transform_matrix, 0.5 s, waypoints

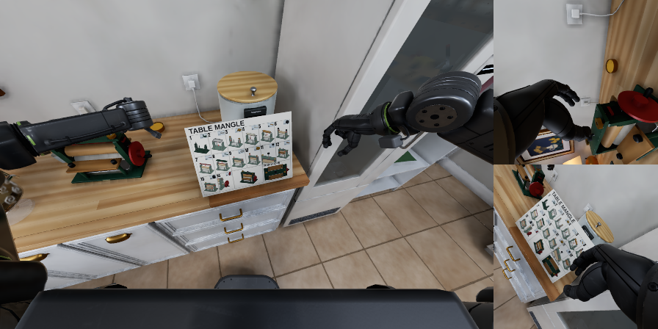R 432 -233 338, 0 0 -100, 82 58 0, 26, tips 13 20 104, 20 59 105, 5 59 106, -8 34 55, -18 33 50. L 604 434 279, 2 77 -64, -99 -9 -14, 48, tips 13 -9 104, 20 -69 105, 6 -70 105, -8 -34 56, -18 -33 50. Base. Head 0 52. Camera 129 0 656, 61 0 -79, 0 -100 0
right matrix: -0.578 0.816 0.001 0.432 0.816 0.578 0.004 -0.233 0.003 0.004 -1.000 0.338; gripper: 0.026; thumb: 0.013 0.020 0.104; index: 0.020 0.059 0.105; middle: 0.005 0.059 0.106; ring: -0.008 0.034 0.055; little: -0.018 0.033 0.050
left matrix: 0.166 -0.986 0.018 0.604 -0.633 -0.092 0.769 0.434 -0.757 -0.139 -0.639 0.279; gripper: 0.048; thumb: 0.013 -0.009 0.104; index: 0.020 -0.069 0.105; middle: 0.006 -0.070 0.105; ring: -0.008 -0.034 0.056; little: -0.018 -0.033 0.050
base: 0.000 0.000 0.000
head: 0.001 0.907

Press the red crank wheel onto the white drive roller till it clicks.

right matrix: -0.573 0.819 -0.004 0.432 0.819 0.573 0.007 -0.233 0.007 0.001 -1.000 0.338; gripper: 0.027; thumb: 0.012 0.019 0.104; little: -0.018 0.033 0.049
left matrix: 0.130 -0.991 -0.003 0.598 -0.669 -0.090 0.738 0.434 -0.732 -0.094 -0.675 0.311; index: 0.019 -0.070 0.106; middle: 0.006 -0.069 0.105; little: -0.018 -0.033 0.049
base: 0.000 0.000 0.001
